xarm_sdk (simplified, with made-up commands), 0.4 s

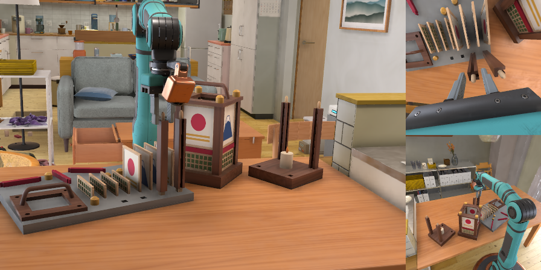R 621 -173 238, 0 0 -100, -15 99 0, 36. Camera 1846 -696 519, -86 45 -24, 46 89 3
arm.set_servo_cartesian([621.2, -173.1, 237.6, -180.0, 0.0, -171.5])
arm.set_gripper_position(277)

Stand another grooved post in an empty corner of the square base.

arm.set_servo_cartesian([621.2, -173.4, 214.7, -179.9, 0.1, -171.5])
